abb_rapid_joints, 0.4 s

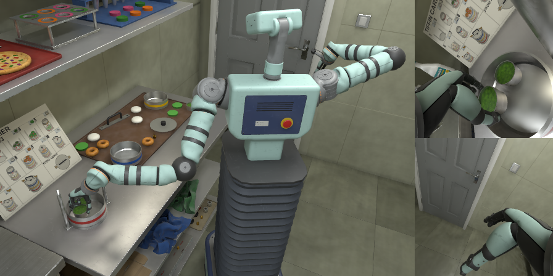R joints 103 103 -105 123 -133 63 -98, 456 -384 1169, 22 27 -94, 77 -63 0, 81, tips 13 -10 103, 18 89 104, 3 90 105. L joints -44 18 82 80 65 -66 -2, -229 723 925, -19 6 -98, -26 -96 -1, 33, tips 13 -8 104, 13 -69 105, 6 -38 52. Torso joints 359. Base. Camera -1141 365 1884, 81 -9 -57, -9 -100 4
T_ROB_R: MoveAbsJ [102.9,102.8,-105.0,122.7,-133.3,63.1,-98.2], vmax, fine, tool0;
T_ROB_R: g_MoveTo 80.6;
T_ROB_R: Set_thumb [12.6,-10.3,103.3];
T_ROB_R: Set_index [17.8,89.0,104.3];
T_ROB_R: Set_middle [3.4,89.6,105.3];
T_ROB_L: MoveAbsJ [-44.3,18.4,82.1,79.8,65.4,-66.1,-1.9], vmax, fine, tool0;
T_ROB_L: g_MoveTo 32.8;
T_ROB_L: Set_thumb [12.8,-8.2,104.3];
T_ROB_L: Set_index [13.2,-68.9,105.3];
T_ROB_L: Set_middle [5.7,-38.2,52.5];
Set_torso [359.4];
Set_base [0.0,0.0,0.0];

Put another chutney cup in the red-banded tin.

T_ROB_L: MoveAbsJ [-42.5,18.0,81.0,76.4,63.5,-61.9,-5.2], vmax, fine, tool0;
T_ROB_L: g_MoveTo 17.6;
T_ROB_L: Set_thumb [13.8,-17.2,104.3];
T_ROB_L: Set_index [13.2,-59.9,105.4];
T_ROB_L: Set_middle [5.7,-38.2,52.4];
Set_base [-0.1,0.0,0.0];
